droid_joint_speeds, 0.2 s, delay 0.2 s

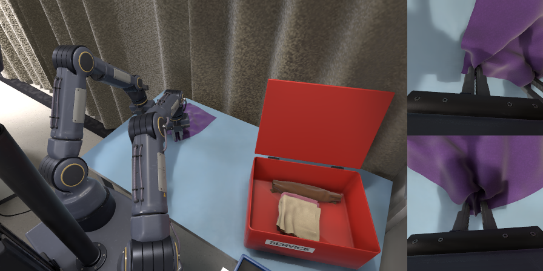R joints -50 82 -33 45 19 69 -21, 525 185 14, 1 1 -100, 80 -60 0, 20. L joints 7 37 -19 92 8 44 -3, 500 338 25, 10 -20 -97, 43 -88 22, 2. Torso joints 516. Base. Camera -22 -437 868, 53 45 -72, 65 -76 0

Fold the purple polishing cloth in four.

[0.01, 0.01, 0.00, -0.03, 0.00, 0.03, 0.01, 0.85, 0.00, 0.00, 0.00, 0.00, 0.00, 0.00, 0.00, 1.00, 0.000, 0.000, 0.000, 0.00]
